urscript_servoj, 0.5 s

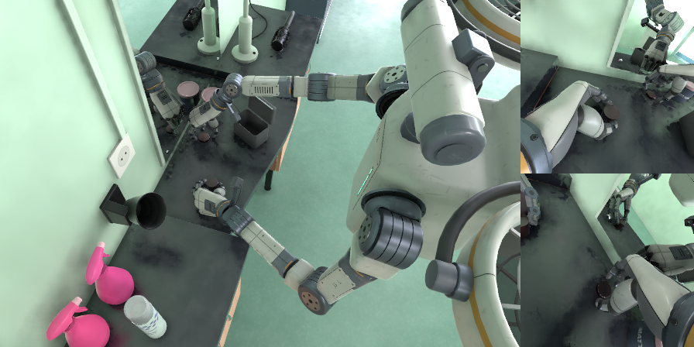R joints 43 30 -41 54 65 -47 -31, 574 -217 18, 2 -1 -100, 85 52 1, 29, tips 15 16 125, 15 77 125, 6 43 74, -10 40 66, -21 39 59. L joints 9 9 -31 82 25 -24 52, 482 -45 19, 17 -79 -59, -98 -21 0, 30, tips 15 -24 124, 23 -69 125, 6 -69 125, -10 -43 56, -22 -42 51. Torso joints 591. Camera 228 479 973, 11 -54 -84, -96 -28 5
servoj([0.7550, 0.5296, -0.7099, 0.9436, 1.1293, -0.8283, -0.5328]) # right
rq_move(177) # right
set_thumb([0.015, 0.016, 0.125]) # right
set_index([0.015, 0.077, 0.125]) # right
set_middle([0.006, 0.043, 0.074]) # right
set_ring([-0.010, 0.040, 0.066]) # right
set_little([-0.021, 0.039, 0.059]) # right
servoj([0.1506, 0.1582, -0.5437, 1.4343, 0.4322, -0.4130, 0.9099]) # left
rq_move(176) # left
set_thumb([0.015, -0.024, 0.124]) # left
set_index([0.023, -0.069, 0.125]) # left
set_middle([0.006, -0.069, 0.125]) # left
set_ring([-0.010, -0.043, 0.056]) # left
set_little([-0.022, -0.042, 0.051]) # left
set_torso([0.591])

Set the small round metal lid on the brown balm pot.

servoj([0.7521, 0.5252, -0.7066, 0.9352, 1.1327, -0.8224, -0.5429]) # right
rq_move(178) # right
set_ring([-0.010, 0.040, 0.067]) # right
rq_move(215) # left
set_thumb([0.016, -0.034, 0.122]) # left
set_index([0.022, -0.063, 0.123]) # left
set_middle([0.006, -0.064, 0.124]) # left
set_ring([-0.010, -0.042, 0.056]) # left
set_little([-0.021, -0.041, 0.051]) # left
